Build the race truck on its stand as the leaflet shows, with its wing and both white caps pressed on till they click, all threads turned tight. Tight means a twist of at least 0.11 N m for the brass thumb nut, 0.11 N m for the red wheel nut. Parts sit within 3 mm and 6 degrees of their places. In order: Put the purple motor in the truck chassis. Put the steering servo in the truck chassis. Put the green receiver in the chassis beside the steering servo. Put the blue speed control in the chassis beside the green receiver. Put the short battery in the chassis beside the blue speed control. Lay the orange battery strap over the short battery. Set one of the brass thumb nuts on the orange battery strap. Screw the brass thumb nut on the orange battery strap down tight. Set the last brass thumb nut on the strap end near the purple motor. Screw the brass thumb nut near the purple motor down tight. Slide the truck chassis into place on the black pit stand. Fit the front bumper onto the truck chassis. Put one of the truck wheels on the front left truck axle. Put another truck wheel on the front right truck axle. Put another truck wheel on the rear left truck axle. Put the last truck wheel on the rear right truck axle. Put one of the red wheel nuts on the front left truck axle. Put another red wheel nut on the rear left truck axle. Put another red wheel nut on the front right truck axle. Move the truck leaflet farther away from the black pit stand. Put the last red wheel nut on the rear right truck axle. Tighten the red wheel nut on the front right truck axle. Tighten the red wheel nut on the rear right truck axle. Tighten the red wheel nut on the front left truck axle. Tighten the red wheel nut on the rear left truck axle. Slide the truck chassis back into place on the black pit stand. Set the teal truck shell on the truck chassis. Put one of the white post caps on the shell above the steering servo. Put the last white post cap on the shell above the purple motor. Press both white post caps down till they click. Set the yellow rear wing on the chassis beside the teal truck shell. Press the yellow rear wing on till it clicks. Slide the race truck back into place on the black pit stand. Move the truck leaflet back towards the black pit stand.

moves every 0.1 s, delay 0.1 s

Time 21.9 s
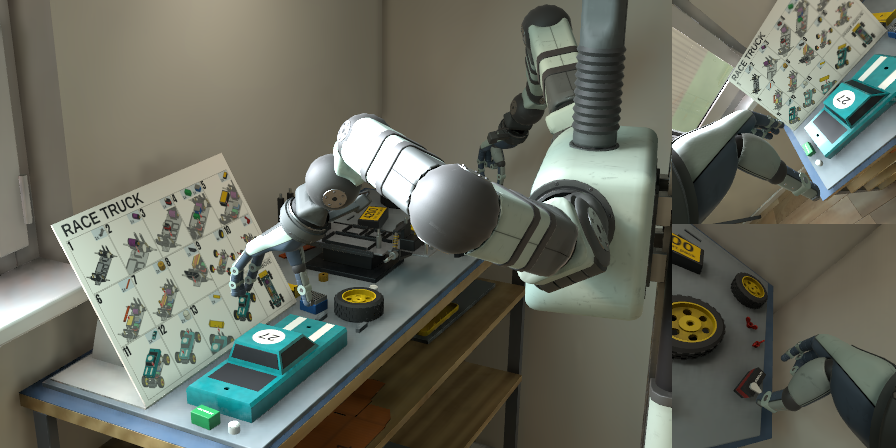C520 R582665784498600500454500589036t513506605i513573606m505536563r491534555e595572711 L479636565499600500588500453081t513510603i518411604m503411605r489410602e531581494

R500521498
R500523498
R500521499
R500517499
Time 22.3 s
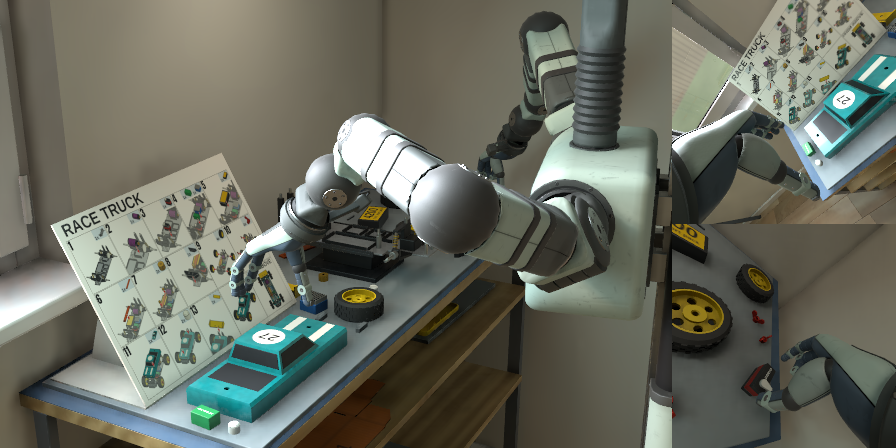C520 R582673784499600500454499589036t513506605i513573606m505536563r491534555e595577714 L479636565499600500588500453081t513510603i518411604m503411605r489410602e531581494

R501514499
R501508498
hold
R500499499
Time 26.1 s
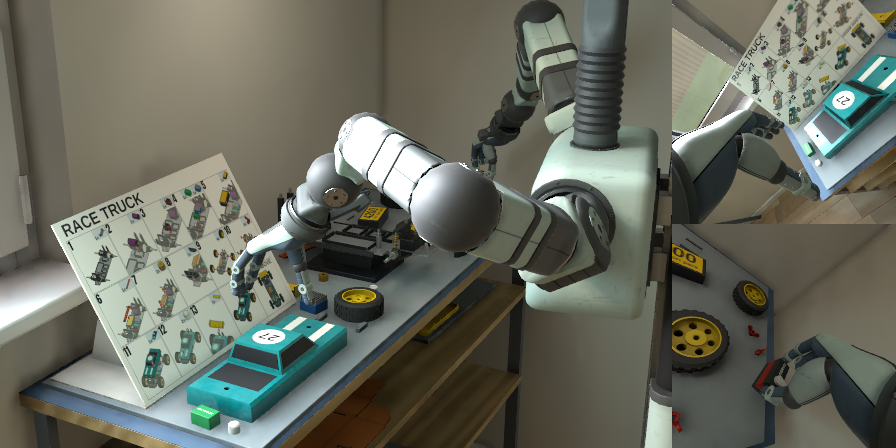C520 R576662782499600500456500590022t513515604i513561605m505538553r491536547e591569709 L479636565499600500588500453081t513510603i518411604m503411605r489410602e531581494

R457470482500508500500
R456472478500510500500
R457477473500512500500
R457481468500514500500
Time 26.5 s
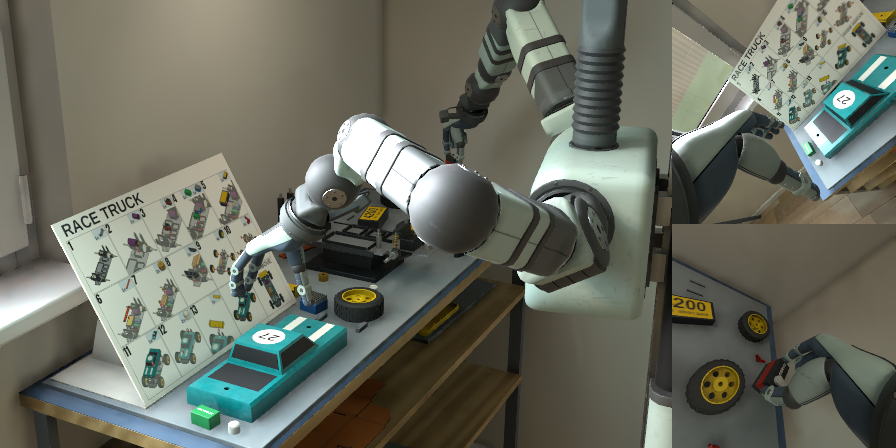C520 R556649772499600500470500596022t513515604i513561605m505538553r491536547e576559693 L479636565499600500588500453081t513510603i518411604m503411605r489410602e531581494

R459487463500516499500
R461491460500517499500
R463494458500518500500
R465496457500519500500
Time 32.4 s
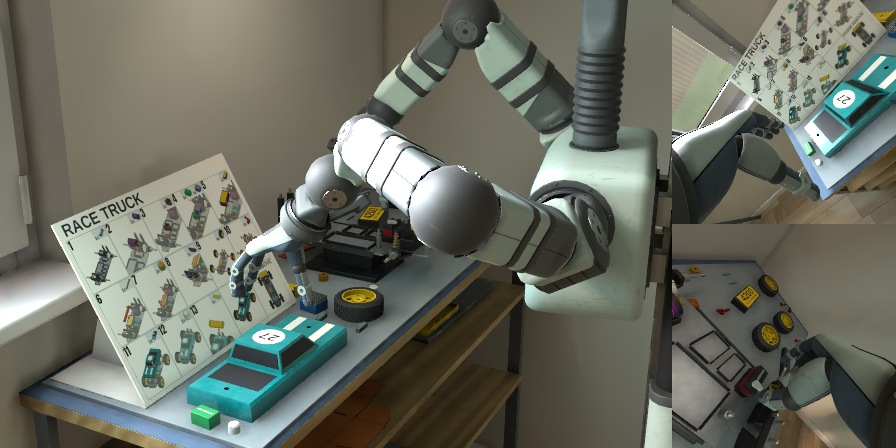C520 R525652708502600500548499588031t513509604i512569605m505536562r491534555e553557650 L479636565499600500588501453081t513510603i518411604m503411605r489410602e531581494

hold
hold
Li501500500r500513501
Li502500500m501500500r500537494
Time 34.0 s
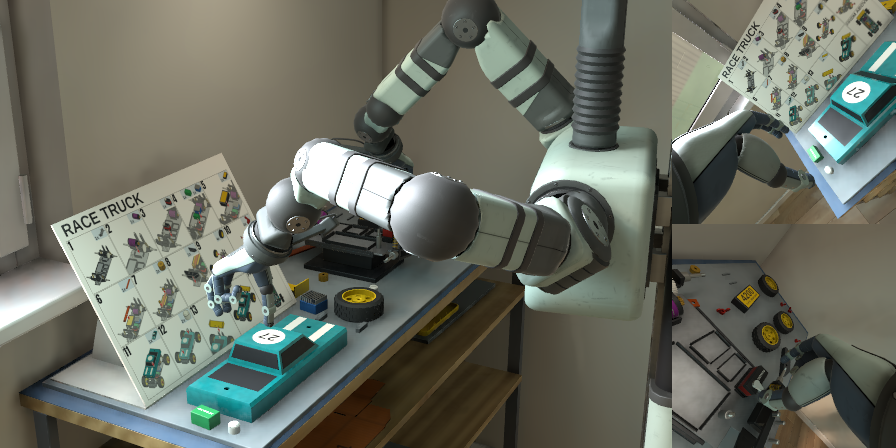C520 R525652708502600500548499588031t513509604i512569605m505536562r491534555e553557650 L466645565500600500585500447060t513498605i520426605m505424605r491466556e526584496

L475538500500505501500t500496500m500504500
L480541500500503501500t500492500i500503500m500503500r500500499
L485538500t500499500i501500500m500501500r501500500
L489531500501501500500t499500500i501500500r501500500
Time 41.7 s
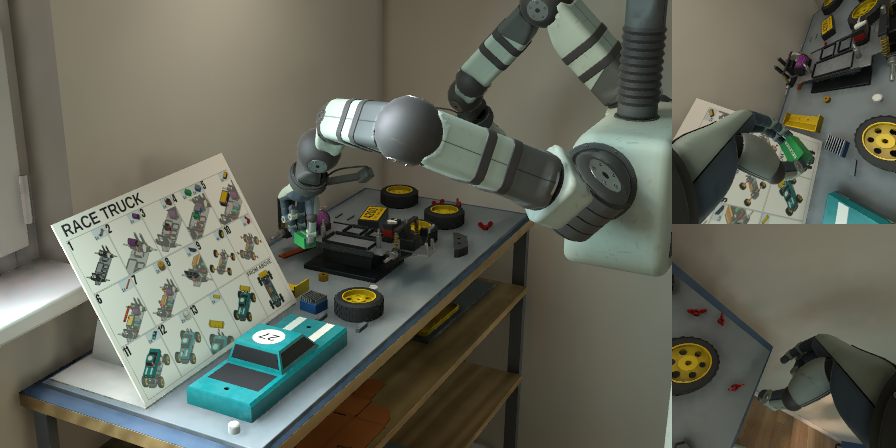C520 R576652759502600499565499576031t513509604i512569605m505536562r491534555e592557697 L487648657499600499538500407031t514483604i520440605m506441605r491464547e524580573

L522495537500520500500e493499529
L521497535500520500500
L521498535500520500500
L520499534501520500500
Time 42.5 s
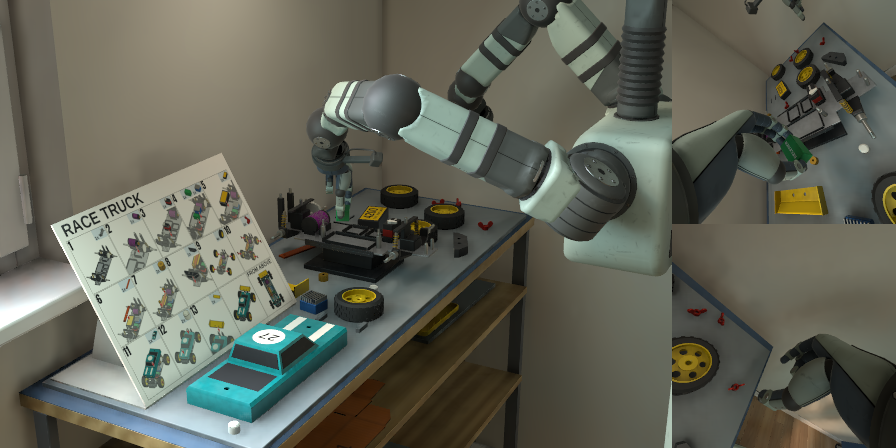C520 R576652759502600499565499576031t513509604i512569605m505536562r491534555e592557697 L503647686499600500481500402031t514483604i520440605m506441605r491464547e521579599

L520504534500519500500
L522507538500519500500
L524510542501518500500
L525516542501514500500
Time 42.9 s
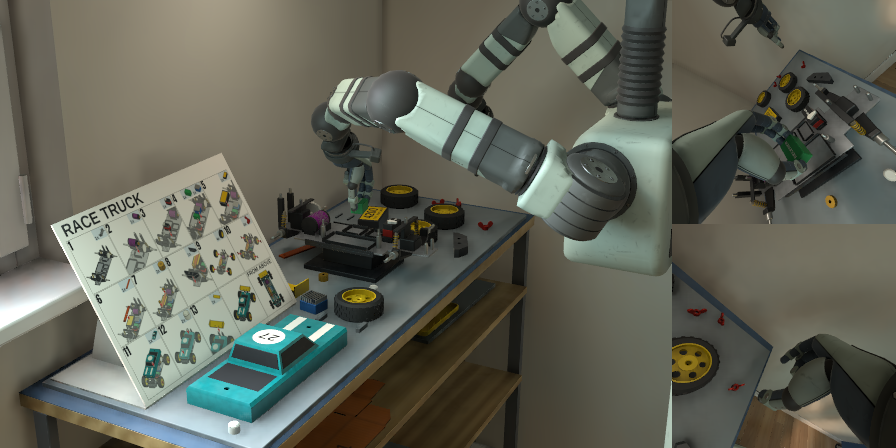C520 R576652759502600499565499576031t513509604i512569605m505536562r491534555e592557697 L512650702500600500455500411031t514483604i520440605m506441605r491464547e524582617

L523521538500510501500
L516525525500506501500t501478494m499510497
L508525511501503500500
L502523502
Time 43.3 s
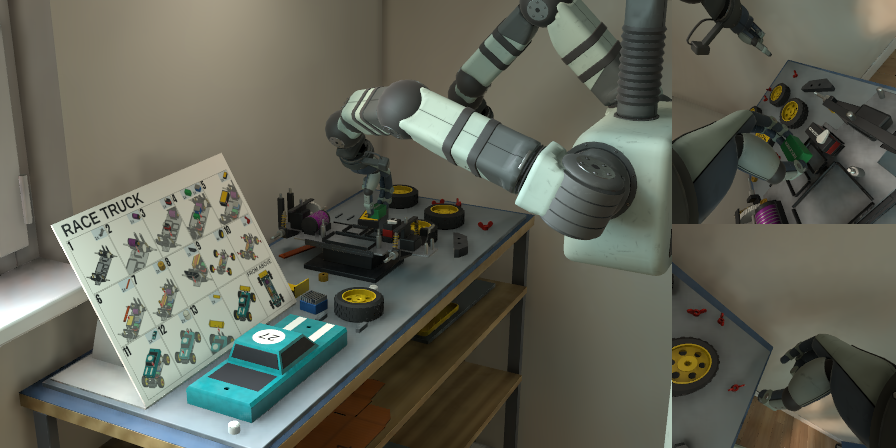C520 R576652760502600499565500576031t513509604i512569605m505536562r491534555e592557697 L519660714499600500446500416031t513483604i520440605m505441605r491464547e527590630

L500516499
L500509498
hold
hold
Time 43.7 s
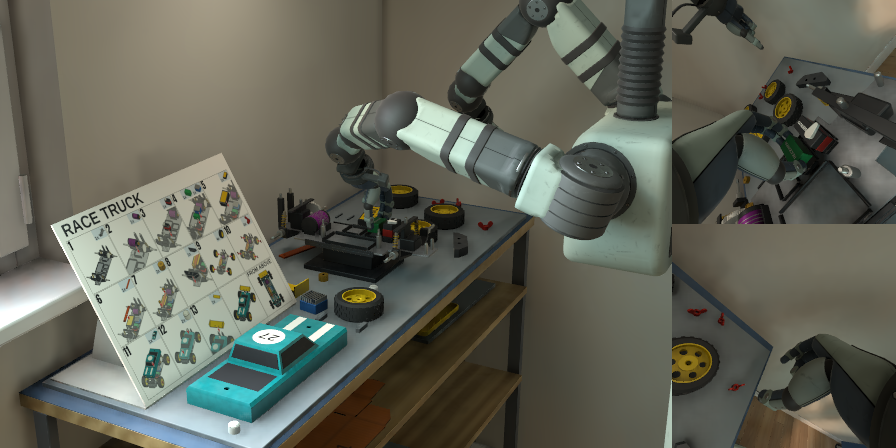C520 R576652759502600499565499576031t513509604i512569605m505536562r491534555e592557697 L518665714499600501446500416031t513483604i520440605m505441605r491464547e526592631

L501499499
hold
hold
hold
L501499498
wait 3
L498500498500501502500
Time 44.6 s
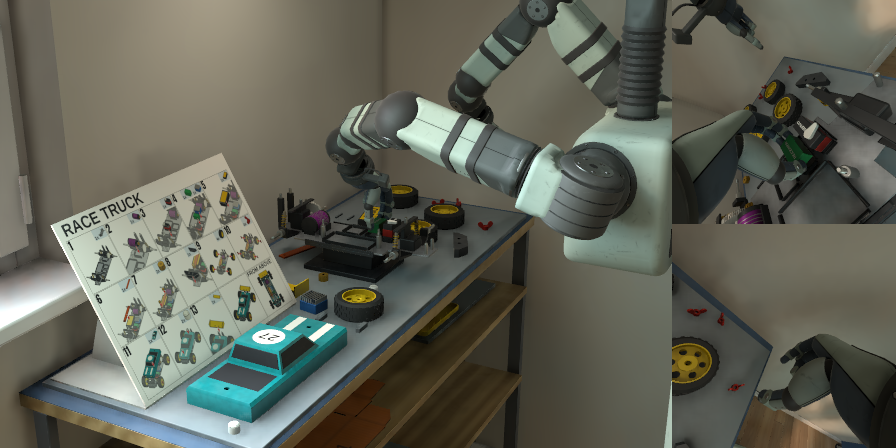C520 R576652759502600499565499576031t513509604i512569605m505536562r491534555e592557697 L518665714499600501446500416031t513483604i520440605m505441605r491464547e526592630

L496500498500502503500
hold
L500500499
L501502499
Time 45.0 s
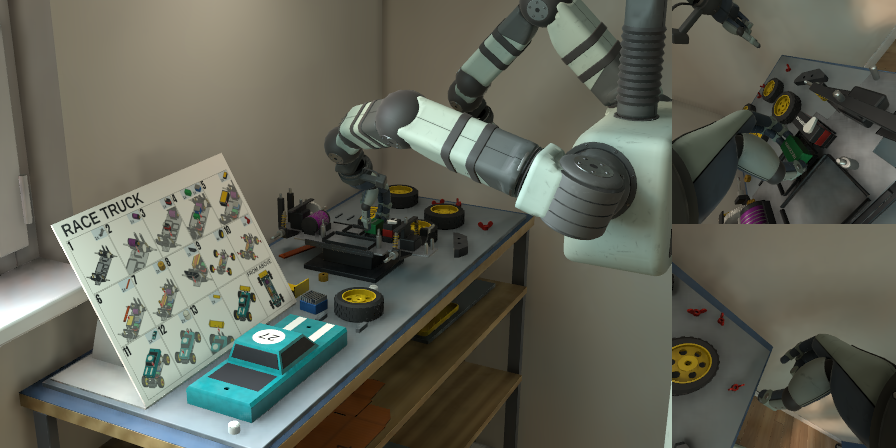C520 R576652759502600499565499576031t513509604i512569605m505536562r491534555e592557697 L517665713497600501444499417031t513483604i520440605m505441605r491464547e527592631

L501504499
L501505499
L501505499
L501505499
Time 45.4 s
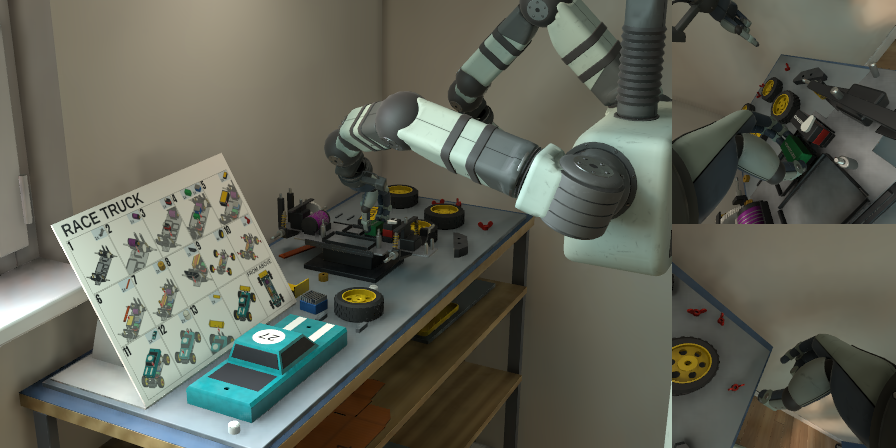C520 R576652759502600499565499576031t513509604i512569605m505536562r491534555e592557697 L517666713497600501444499417031t513483604i520440605m505440605r491464547e526593631

hold
hold
L501499499
L501495499
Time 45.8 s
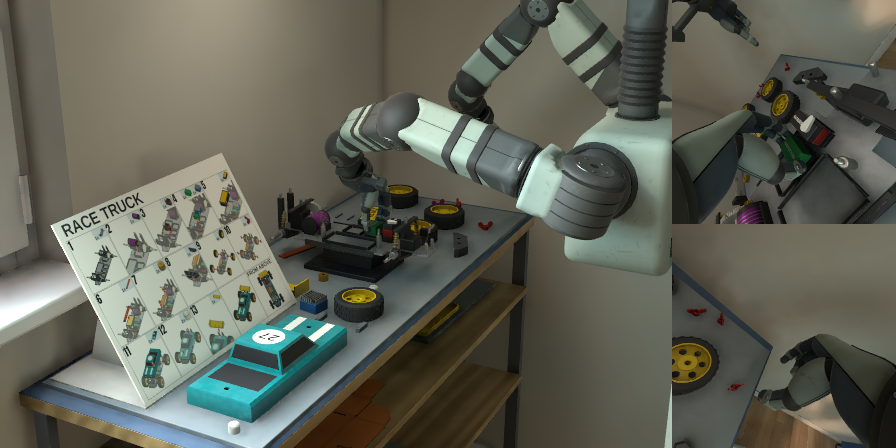C520 R576652759502600499565499576031t513509604i512569605m505536562r491534555e592557697 L517666713497600501444499417031t513483604i520440605m505440605r491464547e527593631

L501494499
L501495498501500500500
hold
L501499499
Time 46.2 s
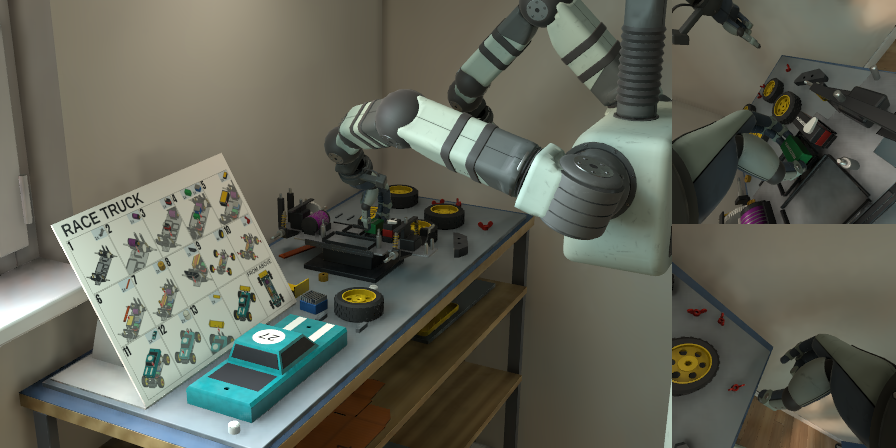C520 R576652759502600499565499576031t513509604i512569605m505536562r491534555e592557697 L517665713497600501444499417031t513483604i520440605m505440605r491464547e526592630

hold
hold
hold
L501500499
L501502499
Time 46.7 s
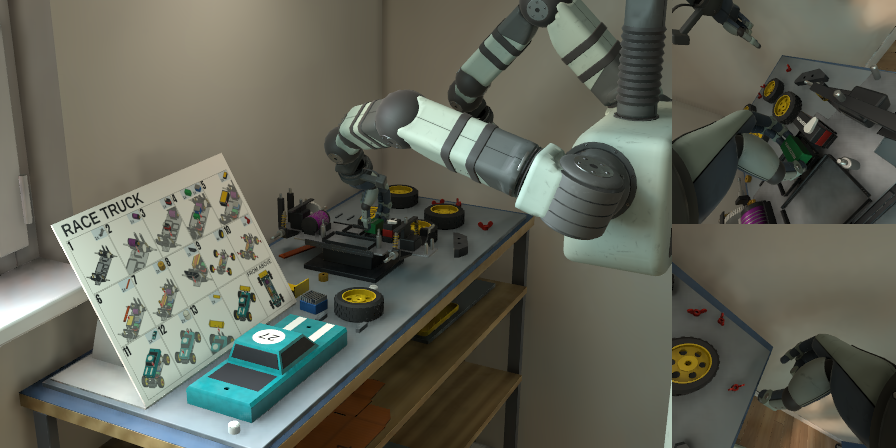C520 R576652759502600499565499576031t513509604i512569605m505536562r491534555e592557697 L517665714497600501444499417031t513483604i520440605m505440605r491464547e527592631

L501505499
L501506499
L501506499
Le499508502
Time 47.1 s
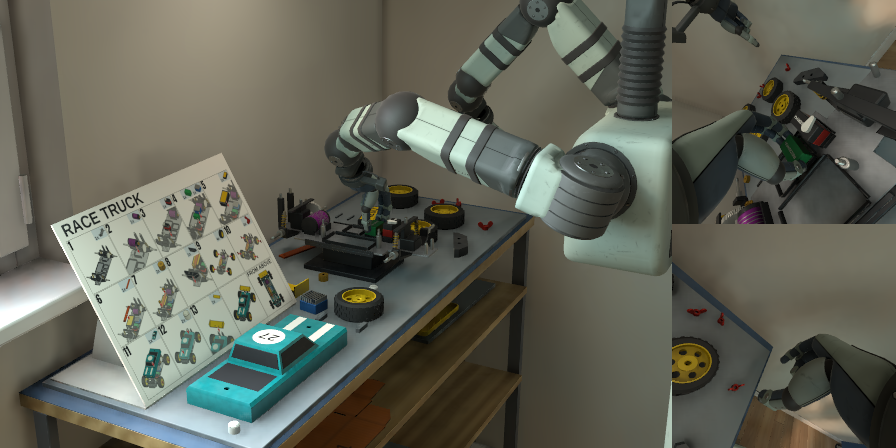C520 R576652759502600499565499576031t513509604i512569605m505536562r491534555e592557697 L517666714497600502444500417031t513483604i520440605m505441605r491464547e526593631

hold
L500504499
hold
L500503499
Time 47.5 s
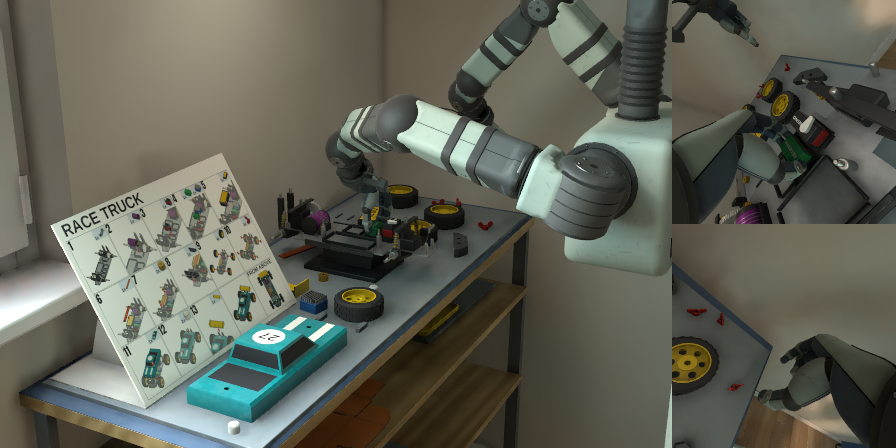C520 R576652759502600499565499576031t513509604i512569605m505536562r491534555e592557697 L517667714497600502444499417031t513483604i520440605m505441605r491464547e526594631

L500498499
L500494499
L500494499
hold
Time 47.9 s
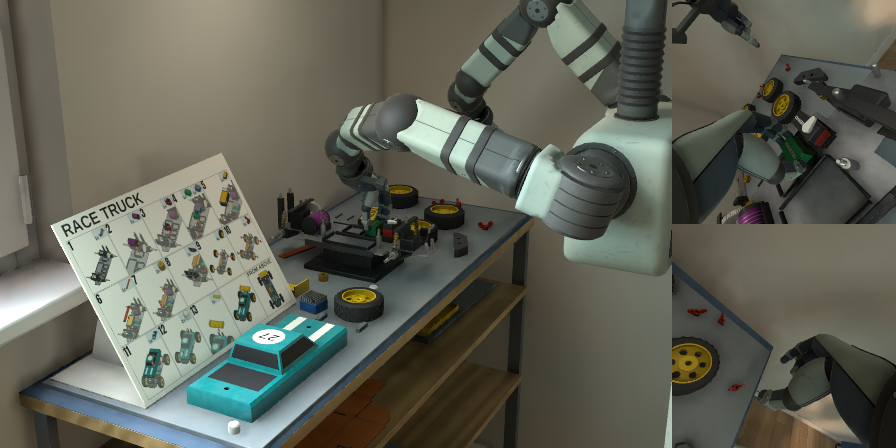C520 R576652759502600499565499576031t513509604i512569605m505536562r491534555e592557697 L517665714497600501444499417031t513483604i520440605m505441605r491464547e526593631

hold
hold
L501500498
L501501498501500500500
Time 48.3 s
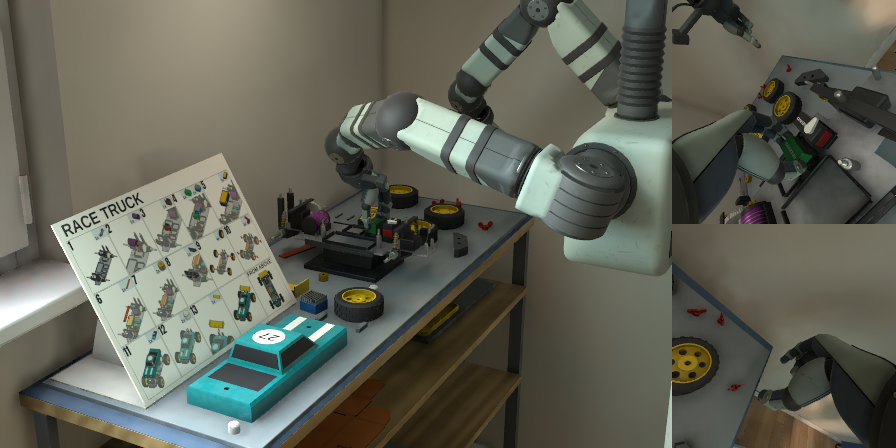C520 R576652759502600499565499576031t513509604i512569605m505536562r491534555e592557697 L517665714497600501444499417031t513483604i520440605m505441605r491464547e526593631

L501505498
L501508499
L501506499
hold
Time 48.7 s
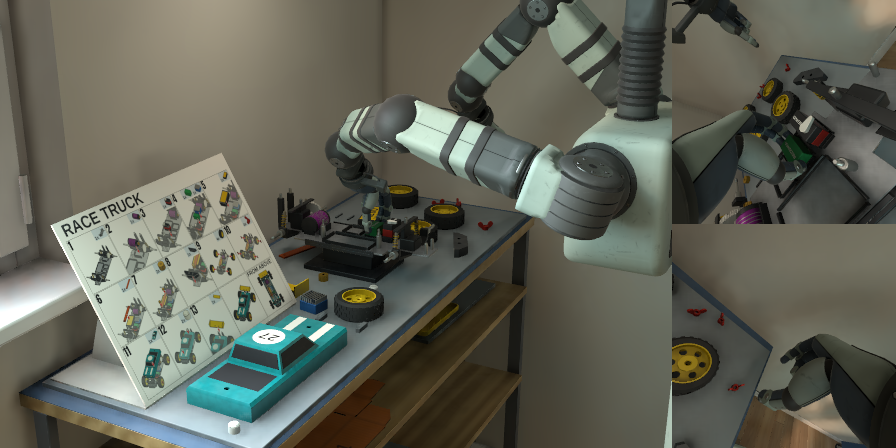C520 R576652759502600499565499576031t513509604i512569605m505536562r491534555e592557697 L517668714497600502444500417031t513483604i520439605m505440605r491464547e526594630

hold
hold
Lt500489498i499506499m500506499
Lt500501500i500501500m500501500
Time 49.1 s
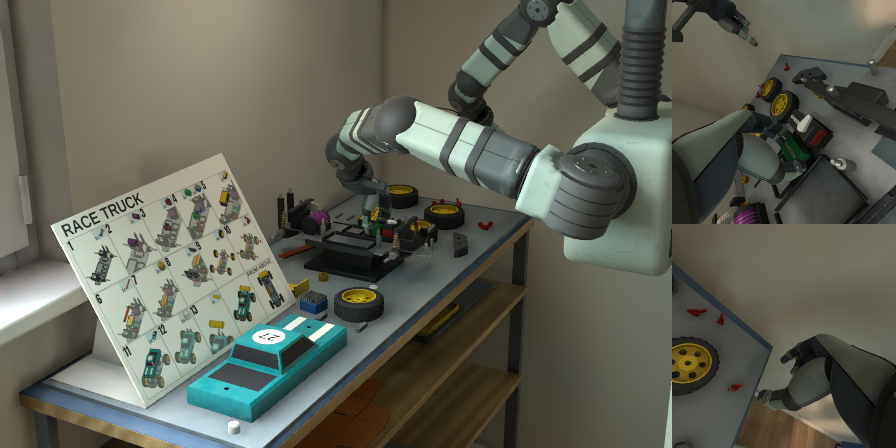C520 R576652759502600499565499576031t513509604i512569605m505536562r491534555e592557697 L517668714497600502444500417031t513483604i520439605m505440605r491464547e526594630

L500500498i500499500m500499500
hold
Lt500500499i500499500m500499500
Lt500501500i500499500m500499500
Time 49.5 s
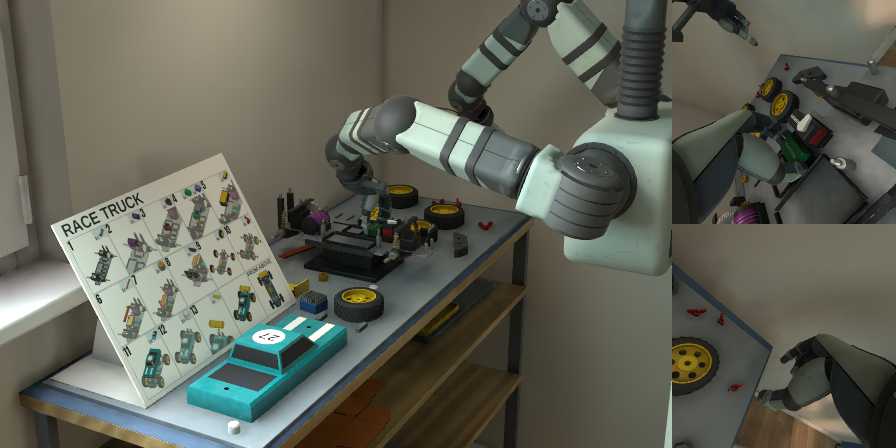C520 R576652759502600499565499576031t513509604i512569605m505536562r491534555e592557697 L517668713497600502444500417035t513485604i520437605m505438606r491464547e526594630

Lt500505500i500496500m500495500
L501499499t500504500i500495499m500494499r500501504
Lt500502500i500497500m500496499r500502505
Lm500499500r500502506
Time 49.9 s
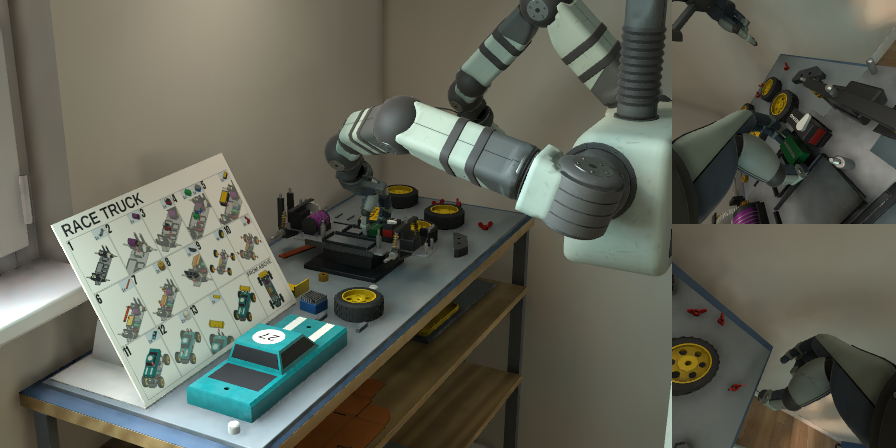C520 R576652759502600499565499576031t513509604i512569605m505536562r491534555e592557697 L517668713497600502444500417043t513489604i520433605m505433605r491465550e526594630

L501499499i500501500
Li500501500r500501503
L501498498
L500495498
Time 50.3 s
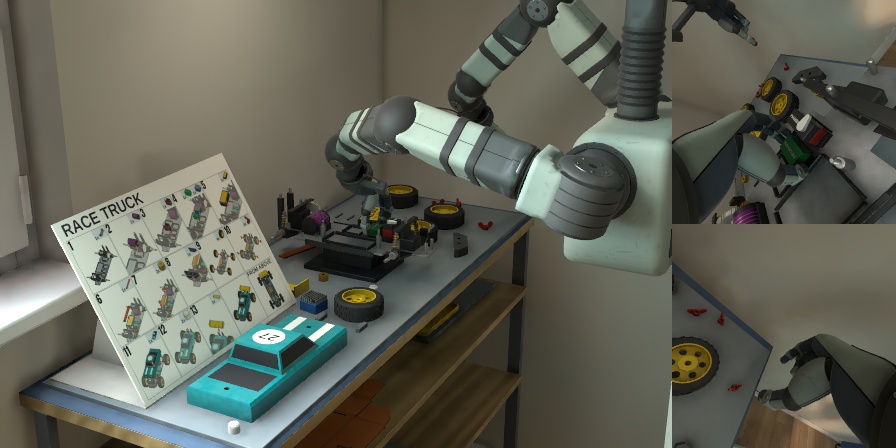C520 R576652759502600499565499576031t513509604i512569605m505536562r491534555e592557697 L517668713497600502444500417043t513489604i520433605m505433605r491467555e526594630

L500488499
L501480499
L502475499
L502472499
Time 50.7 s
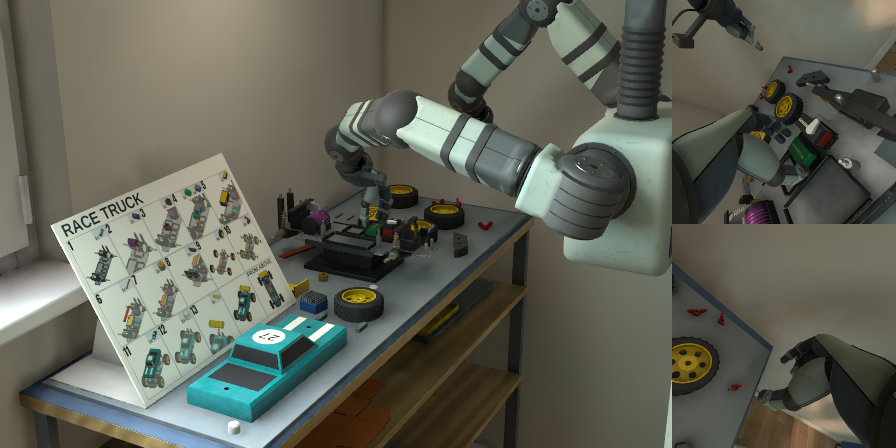C520 R576652759502600499565499576031t513509604i512569605m505536562r491534555e592557697 L517661713497600502444500417043t513489604i520433605m505433605r491467555e526590629

L501479499
L501489499
hold
L501499499
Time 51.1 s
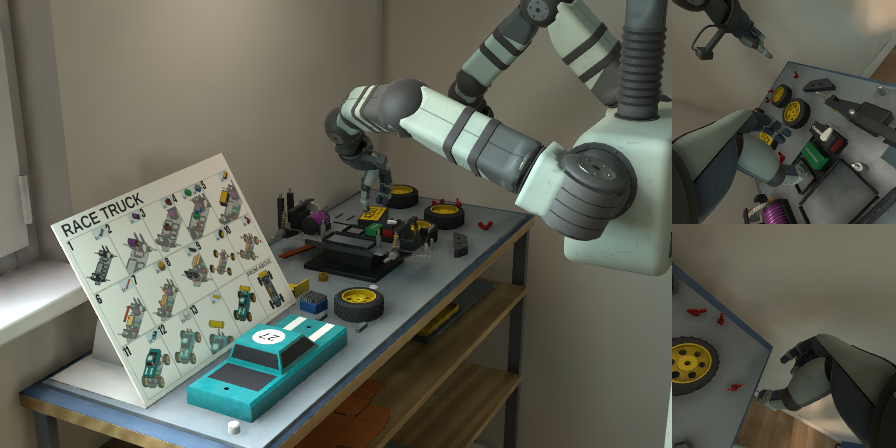C520 R576652759502600499565499576031t513509604i512569605m505536562r491534555e592557697 L517655713497600502444500417043t513489604i520433605m505433605r491467555e527587629

hold
L498496493t500503500i500496500m500496500
L493492482501500501500t500504500i500495500m500495500
L487487469502501502500
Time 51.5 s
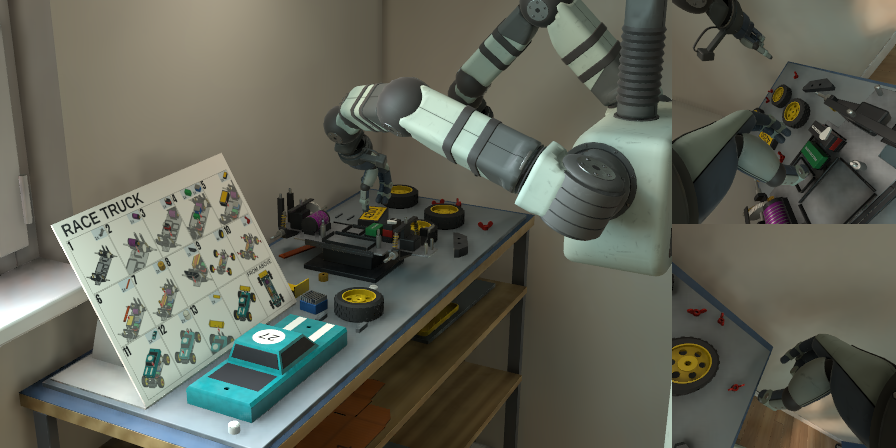C520 R576652759502600499565500576031t513509604i512569605m505536562r491534555e592557697 L516654711496600502444500417048t513491604i520430605m505430605r491467555e526585626

L481485458502502503500e489487462
L479487453503502504500e489489458
L477491450503502505500e491490455
L478496450504502506500
